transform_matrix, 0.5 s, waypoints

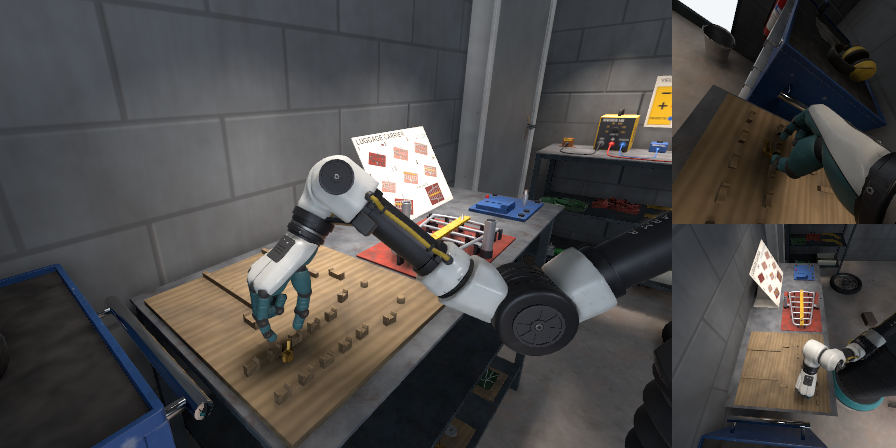R 631 -113 68, -1 0 -100, 65 76 0, 16, tips 15 25 124, 15 68 126, 6 43 74, -10 40 66, -21 39 59. Base. Camera 453 282 393, 22 -91 -36, -97 -22 -2
matrix: -0.757 0.654 -0.006 0.631 0.654 0.757 -0.001 -0.113 0.003 -0.005 -1.000 0.068; gripper: 0.016; thumb: 0.015 0.025 0.124; index: 0.015 0.068 0.126; middle: 0.006 0.043 0.074; ring: -0.010 0.040 0.066; little: -0.021 0.039 0.059
base: 0.000 0.000 0.000

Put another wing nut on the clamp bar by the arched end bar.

matrix: -0.762 0.647 0.002 0.630 0.647 0.762 0.001 -0.113 -0.001 0.002 -1.000 0.026; gripper: 0.015; thumb: 0.015 0.025 0.125; ring: -0.010 0.040 0.065
